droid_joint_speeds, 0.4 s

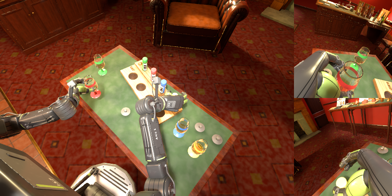R joints 33 15 -39 95 -23 -85 128, 624 -173 955, 77 19 -60, 24 -97 1, 46, tips 15 16 124, 23 78 125, 6 77 125, -10 40 66, -21 39 60. L joints 11 32 -40 129 -30 -98 137, 460 231 944, 81 -14 -57, -16 -99 1, 48, tips 14 -12 124, 24 -74 125, 6 -76 125, -10 -41 57, -21 -41 52. Torso joints 463. Base. Camera 189 -252 1578, 47 26 -85, 50 -87 1

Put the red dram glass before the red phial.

[0.00, 0.00, 0.00, 0.00, 0.00, 0.00, -0.01, 0.52, 0.000, 0.000, 0.000, 0.000, 0.000, 0.000, 0.000, 0.000, 0.000, 0.000, 0.000, 0.000, 0.000, 0.000, 0.000, 0.00, 0.00, 0.00, 0.00, 0.00, 0.00, 0.00, 0.66, 0.000, 0.000, 0.000, 0.000, 0.000, 0.000, 0.000, 0.000, 0.000, 0.000, 0.000, 0.000, -0.001, -0.002, -0.002, 0.000, 0.000, 0.000, 0.000]
